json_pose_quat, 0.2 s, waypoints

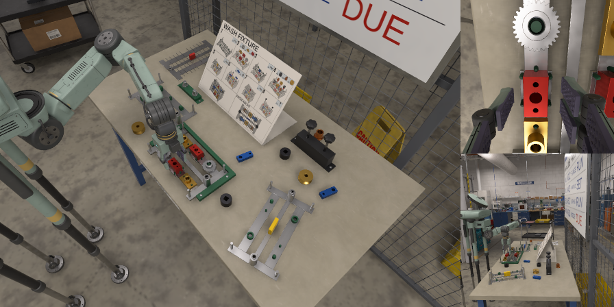R 526 -295 54, 0 0 -100, 100 0 0, 52. Base. Camera 278 -898 958, 37 45 -81, 76 -64 0
{"arm": {"position": [0.526, -0.295, 0.054], "rotation": [0.002, 0.707, 0.707, 0.001], "gripper": 0.052}, "base": [0.000, 0.000, 0.000]}

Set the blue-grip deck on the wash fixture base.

{"arm": {"position": [0.540, -0.264, 0.075], "rotation": [0.002, 0.707, 0.707, 0.000]}}
